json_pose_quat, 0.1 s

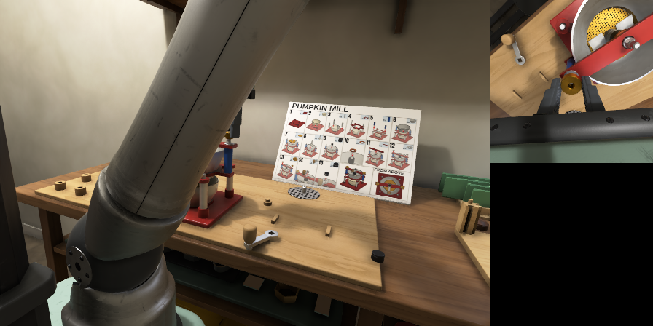R 361 -4 1022, 1 0 -100, 49 87 0, 29. Base. Camera -199 -274 1117, 89 37 -26, 39 -92 5
{"arm": {"position": [0.361, -0.004, 1.022], "rotation": [0.003, 0.254, 0.967, 0.000], "gripper": 0.029}, "base": [0.000, 0.000, 0.000]}

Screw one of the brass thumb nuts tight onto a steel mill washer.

{"arm": {"position": [0.361, -0.004, 1.018], "gripper": 0.000}}
